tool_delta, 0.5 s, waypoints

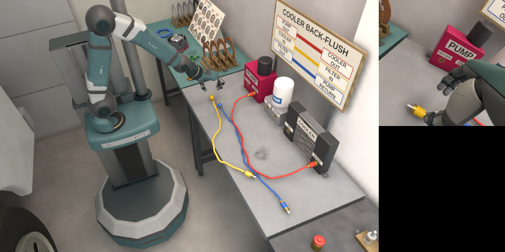R 22 847 1082, 4 98 20, 99 -7 13, 46, tips 15 17 124, 21 77 125, 4 77 125. Base. Camera 1696, -7 71 70, 100 10 0

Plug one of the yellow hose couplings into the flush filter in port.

R496499531499501501491t500505500i500496500m500495500
